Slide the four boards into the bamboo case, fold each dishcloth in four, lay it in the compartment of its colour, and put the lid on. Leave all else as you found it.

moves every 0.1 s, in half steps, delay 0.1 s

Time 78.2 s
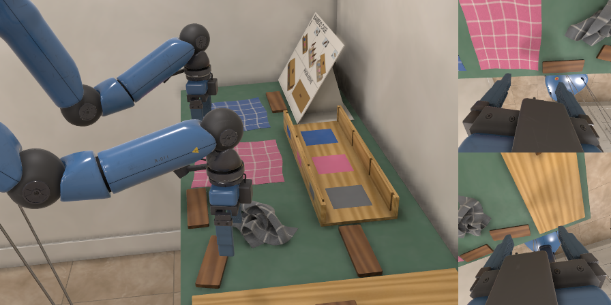C528 R488666465500600500485500401094e413612440 L470660583500600500485500401094e404625545

hold
B501501501
B505505503
L500500500 B509510505
B514515507
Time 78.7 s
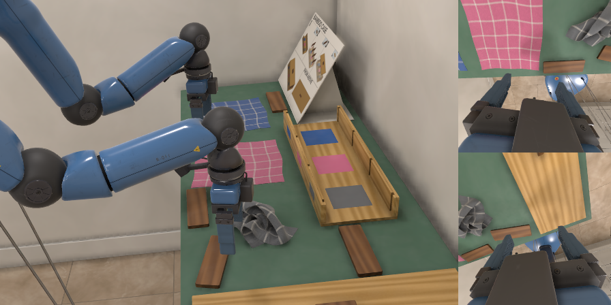C528 R489666467500600500485500401094e414612441 L471660584500600500485500401094e405625546

B518519510
B522524512
B525527514
B527530515
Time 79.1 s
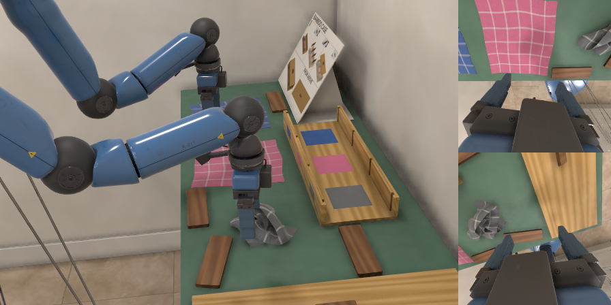C528 R500666480500600500489500401094e424612450 L477660597500600500489500401094e411625554

B529532516
B531534517
B533536519
B533537519
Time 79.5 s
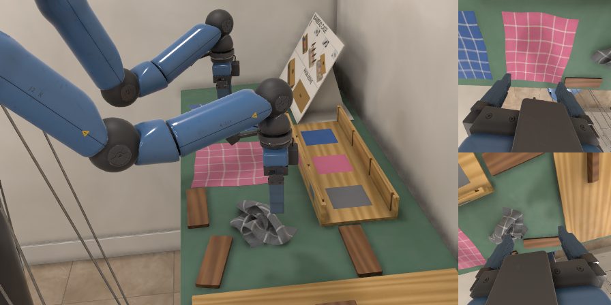C528 R515666500500600500494500400094e440612466 L486660616500600500494500400094e423625570

B533537519
B533537519
B533536519
B531533517
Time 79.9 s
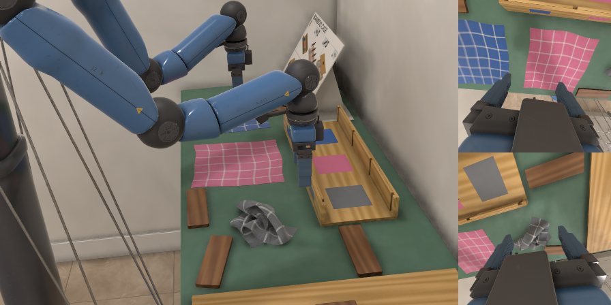C528 R531666525500600500500500400094e458612486 L495660639500600500500500400094e434625588

B528530516
B525528514
B522525513
B519521511
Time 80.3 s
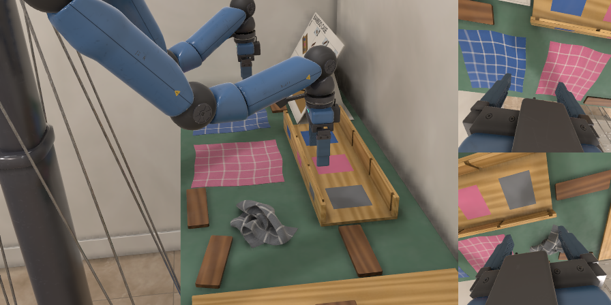C528 R543666545500600500505500400094e472612503 L502661657500600500505500400094e443625605

B515516509
B511511506
B507507503
hold
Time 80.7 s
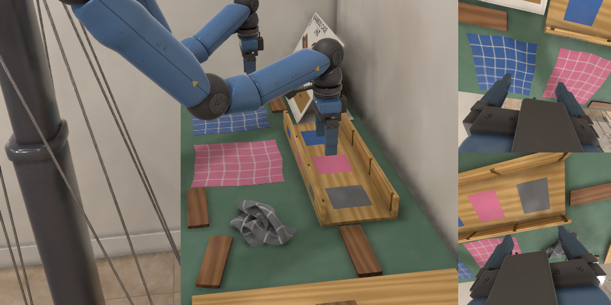C528 R548666556500600500507500400094e479612513 L504661667500600500507500400094e448625614

hold
hold
hold
hold
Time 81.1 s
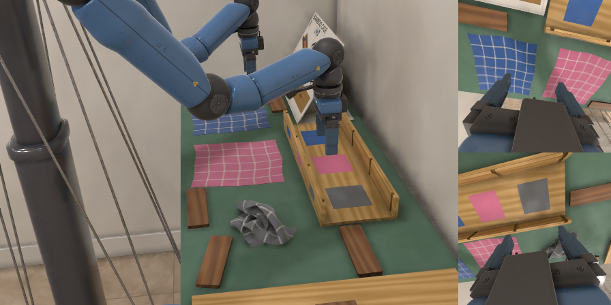C528 R548666555500600500507500400094e480612514 L504660666500600500507500400094e448625615

hold
hold
hold
hold
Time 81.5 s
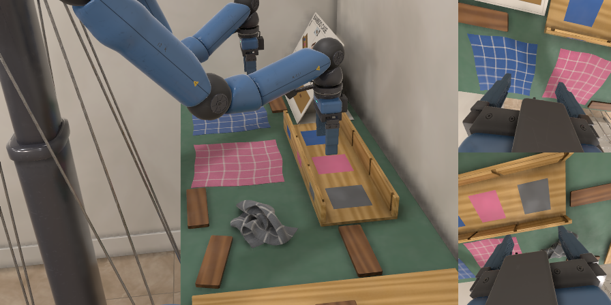C528 R548666556500600500507500400094e480612514 L504660667500600500507500400094e448625615

R497498497500498500478 L499498496501500498460
R484494490500492500500 L504498476498496493460
R471492478500484500500 L511500451495490486460
R453504465500476500500 L514500425488486482500
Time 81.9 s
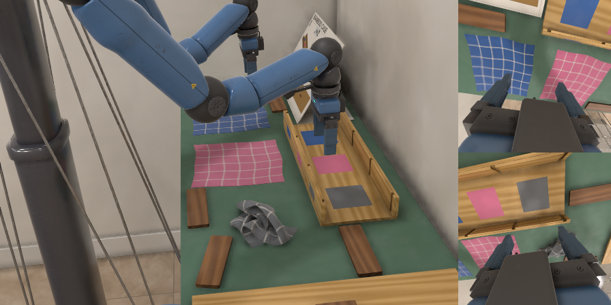C528 R546665554500600500512500401089e479613513 L505660663504600499510499400094e447626613

R439518455500468500500 L515498403480484480460
R435526450500466500500 L513498394478482482460
R434528452500466500500 L510498393475480485473
R436528452500464500500 L507500394475480483500
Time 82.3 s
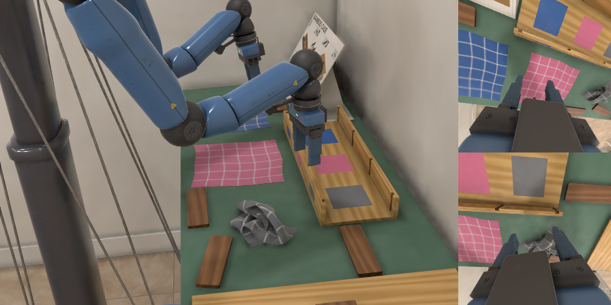C528 R533670544500600500535500406072e466622505 L508660642518597487521483404041e439629604

R438528453499464502500 L504502398478482482500
R436526454499466502500 L499504401480482480500
R436526452500466500500 L496504406480482480500
R434528452500466500500 L490502411482484483500
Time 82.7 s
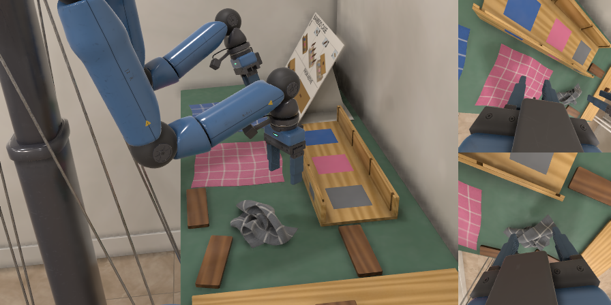C528 R519676534500600501559500419072e451628496 L509661619534591475531465412036e426631594

R434528452498466499500 L487504416484486483500
R436526452498464499500 L484506421484486483500
R436526452500464500500 L479508422483486485500
R437528455500466500500 L475508423485486486500
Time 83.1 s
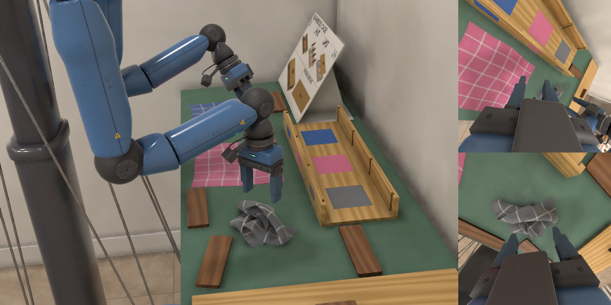C528 R504682523500600500579500439072e435631487 L506662601548582469536450421036e409630585

R436528454500466500500 L470508424485486486500
R436526452500466500500 L467508427485486486500
R436526452500466500500 L465508429485486486500
R439526455500466500500 L465510429487488486500
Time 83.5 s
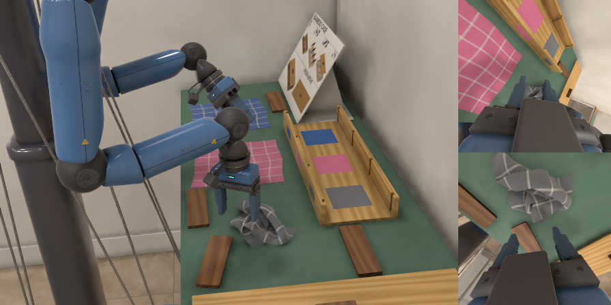C528 R490688512500600501592500462072e419630479 L499664584560573467538438432036e389623582

R446522461500470500500 L466510431487488486500
R462516473498480501500 L470508442488488489500
R479510484498488501500 L475508452490490489500
R488506491500492500500 L481506456490492489500
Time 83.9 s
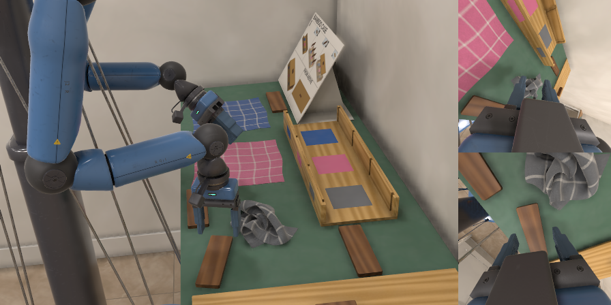C528 R479692505500600500598500481072e406627474 L492666570569564467538429441036e374616596

L484504461492494492500
L487502470493496494500
L494500484
L497500495498498499500
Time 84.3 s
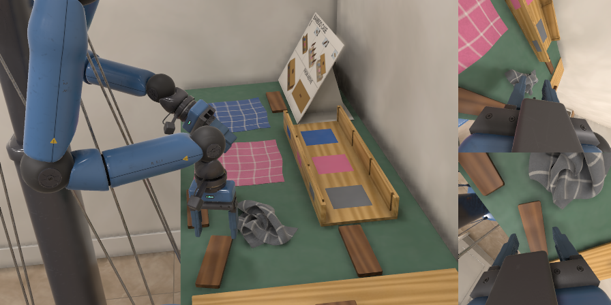C528 R478693504500600500599500483072e404626474 L488667562574558466536424446036e376613617

R499500498
hold
hold
R498522501
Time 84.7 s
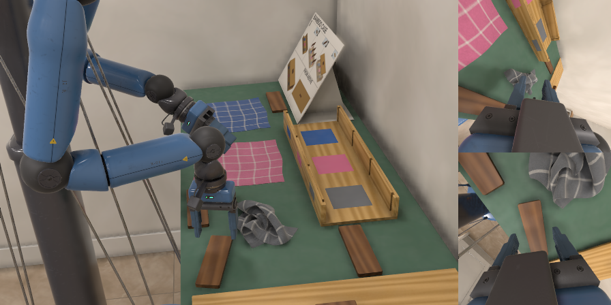C528 R478693504500600500599500483072e404626474 L488667562574558466536423447036e377613619

R496546501
R496548499498500499500
R498540499
R500532500
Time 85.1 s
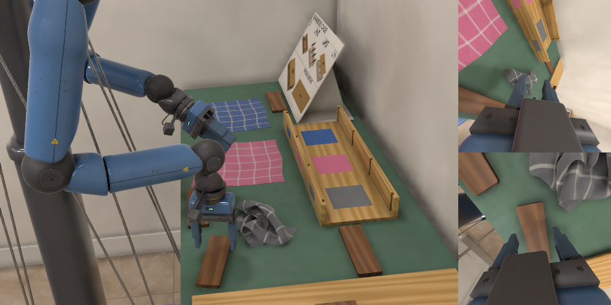C528 R477702504500600499599500483072e405626474 L488667562574558466536423447036e377613619

R500526500
R500514500
hold
hold
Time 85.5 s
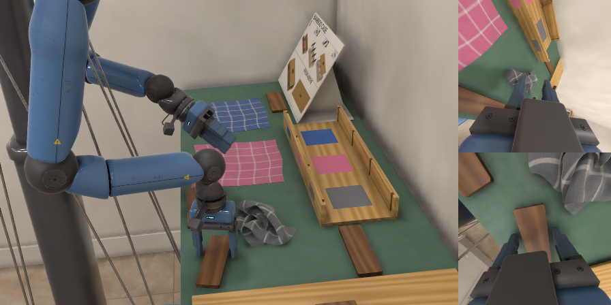C528 R478706504500600500599500483072e406627474 L488667562574558466536423447036e377613619

R500500500500500500460
R498500499500500500460
R500500500500500500460
R500500500500500500460
R500500500500500500490
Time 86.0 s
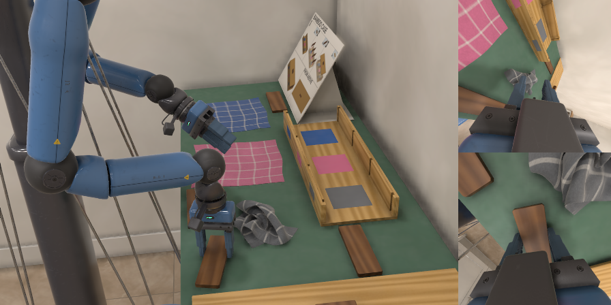C528 R477706504500600500599500483053e406627474 L488667562574558466536423447036e377613619

R500500500500500500490
R500500500500500500490
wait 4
R500470500 L500494516
R501438502 L498490532
R504416509501504502500 L495496534
R508412523504508507500 L497504528
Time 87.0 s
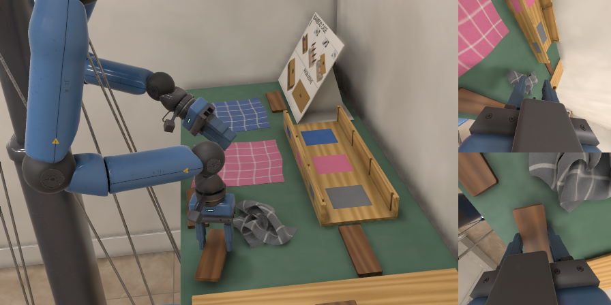C528 R478700504500600500599500483053e405626474 L488666566574558466536423447036e372612612

R520436549509516515500 L500504516
R531466570511522520500
R537482580513526522500
R536486582515526521500
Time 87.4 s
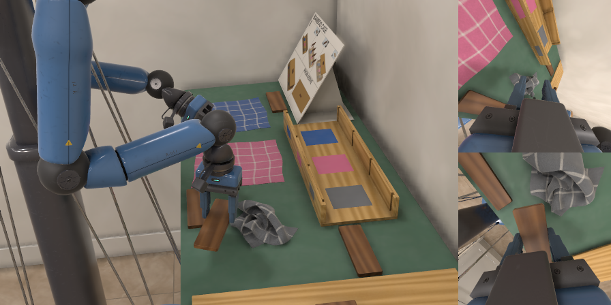C528 R481686514491599506595510472053e414629477 L487666569574558466536423447036e368611602

R534486581515526521500
R533484579513526520500
R535484579513526520500
R535486580515526521500
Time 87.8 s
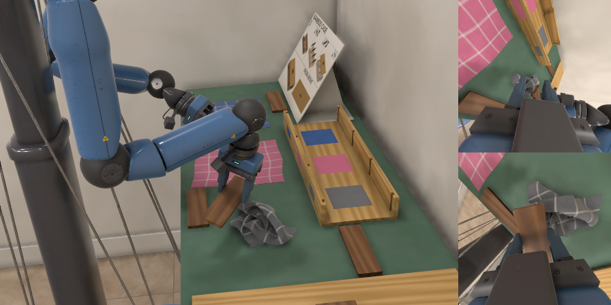C528 R489683532478596519585528455053e431631485 L488666570574558466536423447036e368611603

R537486580515528521500
R537484580513528520500
R537484580513526520500
R537484578513526520500
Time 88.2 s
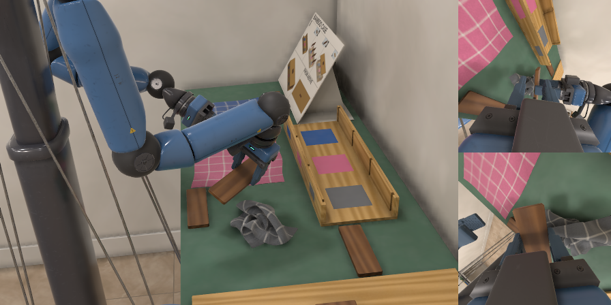C528 R497679550469588534568546443053e445630492 L488666569574558466536423447036e368611603

R534486575514526518500
R532486568512522516500
R524490550509516513500
R517494531506512508500
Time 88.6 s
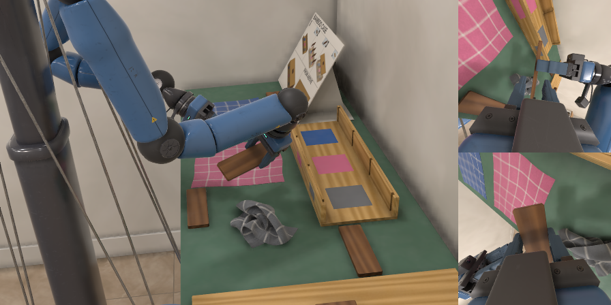C528 R505676567464579549549561437053e457627499 L488666569574558466536423447036e368611603

R509496515
R501496504
hold
hold
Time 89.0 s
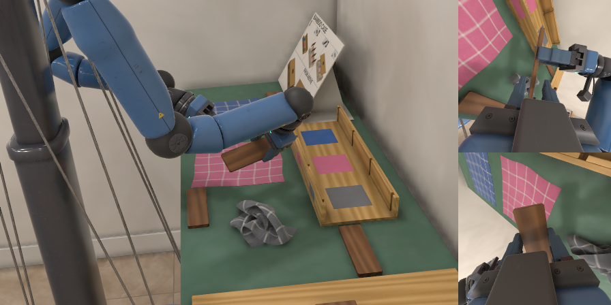C528 R507675571464577553543564437053e459626500 L488667569574558466536423447036e368611603

hold
hold
L514510495
L528518489
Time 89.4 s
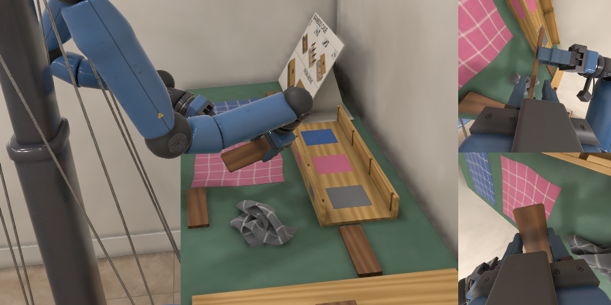C528 R507675571464577553543564437053e459626500 L488667569574558466536423447036e368611603

L532520488
L530520489500502500500
L523518490
L517512492
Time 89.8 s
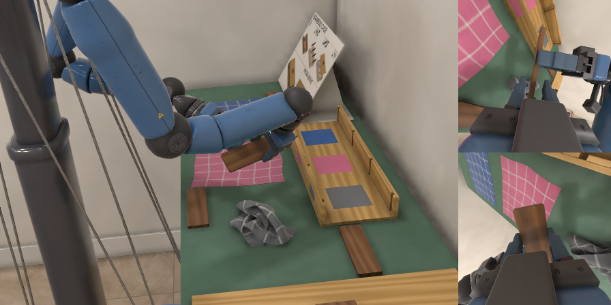C528 R507675571464577553543564437053e459626500 L495671567574558466535423447036e375616603

hold
hold
L500500500500500500464
R500500500 L500500500
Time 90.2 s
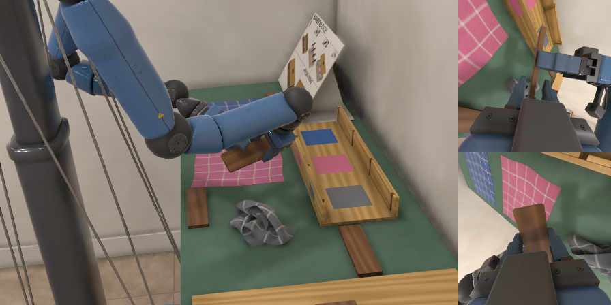C528 R507675571464577553543564437053e459626500 L496673566574558466535423447036e378617603

hold
hold
hold
hold
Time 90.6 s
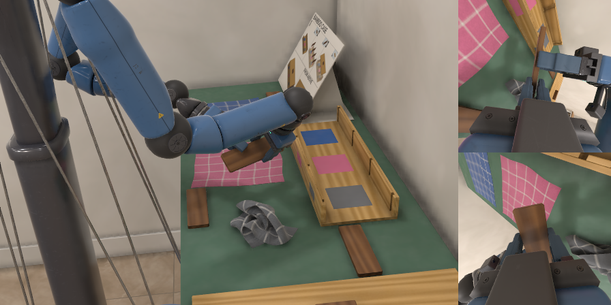C528 R507675571464577553543564437053e459626500 L496673566574558466536423447010e378617603

hold
hold
hold
hold
R500500500500500500521
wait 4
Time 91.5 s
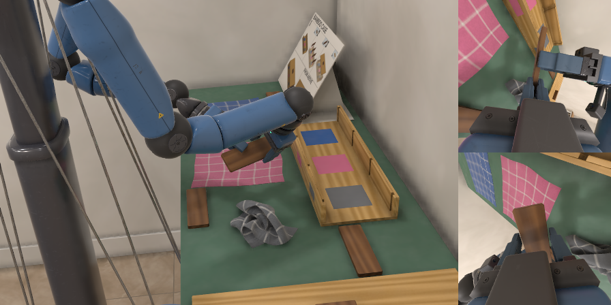C528 R507675571464577553543564437066e459626500 L496673566574558466536423447009e378618603

hold
R506490491
R517470474500498500500
R530470456497490495500 L512502501506502502500
